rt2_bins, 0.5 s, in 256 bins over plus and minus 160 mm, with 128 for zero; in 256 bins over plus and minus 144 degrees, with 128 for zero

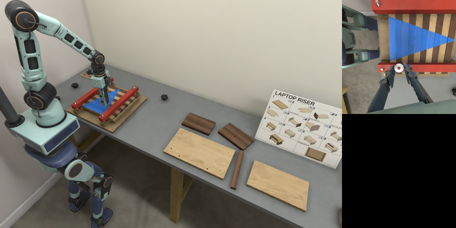R 306 -112 148, -1 0 -100, 97 26 -1, 29. Base. Camera -397 -925 991, 64 34 -68, 48 -87 2

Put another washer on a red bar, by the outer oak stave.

0 128 128 128 128 128 128 220 74 114 128
